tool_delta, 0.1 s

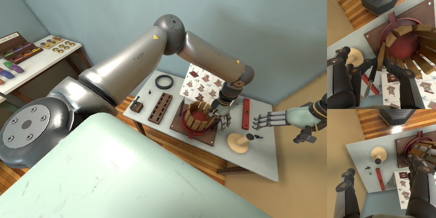R 464 428 162, -1 100 0, -85 0 52, 126, tips 0 -75 145, 23 74 147, 0 74 147, -23 74 147. L 296 572 298, 6 100 -7, -58 9 81, 5, tips 0 10 144, 23 -78 145, 0 -13 145, -23 -78 145. Base. Camera 798, 0 85 53, 100 0 0

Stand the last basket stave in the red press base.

R501499500i500500500m500500500r500500500 L500500510500500500495t500478487i500499500m500535479r500500500 B500500500
